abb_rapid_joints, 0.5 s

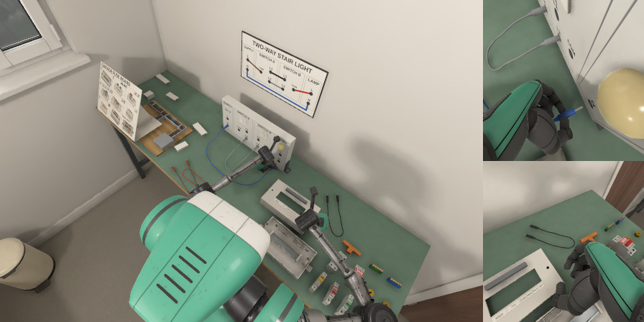R joints 75 48 -70 128 49 -99 137, 458 -101 176, 24 45 -86, 57 -78 -25, 14, tips 18 27 107, 17 68 108, 6 44 74, -10 40 66, -21 39 59. L joints 45 18 -25 79 17 -95 118, 627 199 49, 36 -48 -80, -4 -86 50, 1, tips 18 -34 106, 19 -55 108, 6 -45 63, -10 -43 56, -22 -42 51. Torso joints 291. Base. Camera -70 -167 1146, 46 38 -80, 66 -75 2
T_ROB_R: MoveAbsJ [74.9,48.3,-70.2,128.2,49.2,-99.0,137.4], vmax, fine, tool0;
T_ROB_R: g_MoveTo 14.1;
T_ROB_R: Set_thumb [17.6,26.6,106.8];
T_ROB_R: Set_index [17.2,67.5,108.2];
T_ROB_R: Set_middle [5.9,43.8,74.3];
T_ROB_R: Set_ring [-10.0,40.3,66.0];
T_ROB_R: Set_little [-21.3,39.2,59.2];
T_ROB_L: MoveAbsJ [44.9,17.5,-24.8,78.5,16.8,-95.1,117.9], vmax, fine, tool0;
T_ROB_L: g_MoveTo 1.0;
T_ROB_L: Set_thumb [17.7,-34.5,106.1];
T_ROB_L: Set_index [18.6,-55.5,108.1];
T_ROB_L: Set_middle [6.4,-45.5,62.8];
T_ROB_L: Set_ring [-10.4,-43.3,55.6];
T_ROB_L: Set_little [-22.2,-42.3,50.7];
Set_torso [291.2];
Set_base [0.0,0.0,0.0];

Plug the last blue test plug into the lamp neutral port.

T_ROB_R: MoveAbsJ [74.9,48.3,-70.2,128.2,49.2,-98.9,137.3], vmax, fine, tool0;
T_ROB_R: Set_thumb [17.6,25.9,107.5];
T_ROB_R: Set_index [17.2,67.4,108.2];
T_ROB_R: Set_middle [5.7,43.9,73.8];
T_ROB_R: Set_ring [-10.0,40.3,65.3];
T_ROB_R: Set_little [-21.0,39.2,59.2];
T_ROB_L: MoveAbsJ [47.9,16.0,-25.3,73.1,16.4,-93.0,116.6], vmax, fine, tool0;
T_ROB_L: g_MoveTo 0.0;
T_ROB_L: Set_thumb [18.4,-39.0,104.0];
T_ROB_L: Set_index [19.6,-49.4,105.0];
T_ROB_L: Set_middle [6.4,-45.5,62.7];
T_ROB_L: Set_ring [-10.8,-42.8,55.4];
T_ROB_L: Set_little [-21.8,-42.3,50.6];
Set_base [0.0,0.2,0.0];
